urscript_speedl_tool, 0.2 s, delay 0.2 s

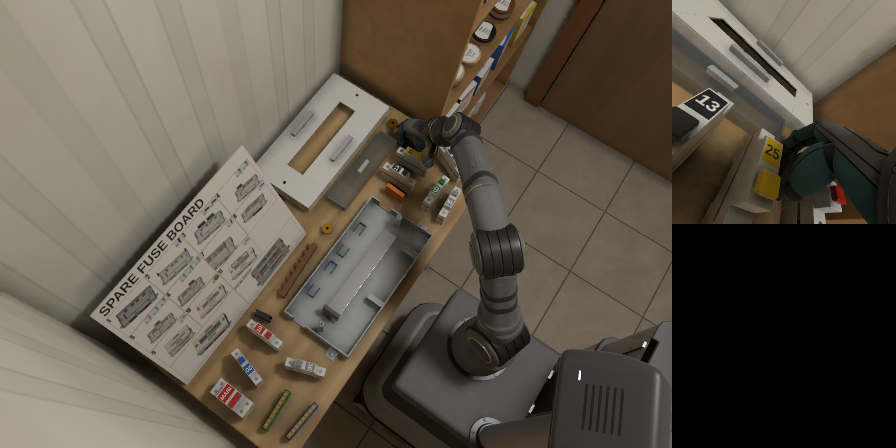R 213 1268 710, 0 100 0, -66 0 75, 30, tips 13 17 104, 20 58 105, 6 63 105. Base. Camera 1290, 2 93 37, 100 -3 0

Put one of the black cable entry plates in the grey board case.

speedl(in_tool([0.001, 0.002, -0.153, 0.00, 0.00, 0.00]), a=5)
rq_move(214)
set_thumb([-0.002, -0.005, 0.002])
set_index([0.000, 0.000, 0.000])
set_middle([0.002, -0.005, -0.001])
set_base([0.000, 0.000, 0.00])
